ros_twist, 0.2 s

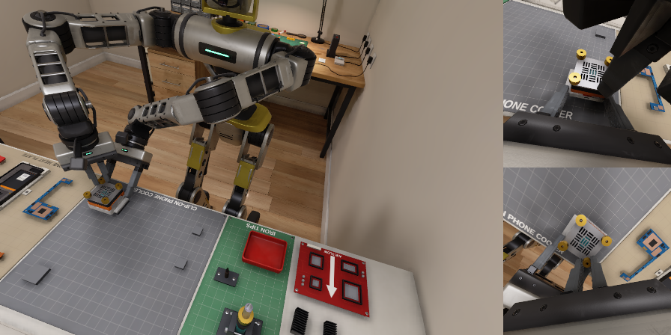R 482 -139 66, 0 0 -100, 84 -54 0, 14. L 469 -115 23, 78 9 -61, 11 -99 0, 66. Base. Camera 747 325 571, -69 -18 -70, -37 92 13

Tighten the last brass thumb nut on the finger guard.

right_twist: {linear: {x: 0.000, y: 0.000, z: 0.000}, angular: {x: 0.00, y: 0.00, z: -2.10}}
right_gripper: {position: 0.008}
left_twist: {linear: {x: 0.000, y: 0.000, z: 0.000}, angular: {x: 0.00, y: 0.00, z: 0.00}}
left_gripper: {position: 0.050}
cmd_vel: {linear: {x: 0.000, y: 0.000}, angular: {z: 0.00}}
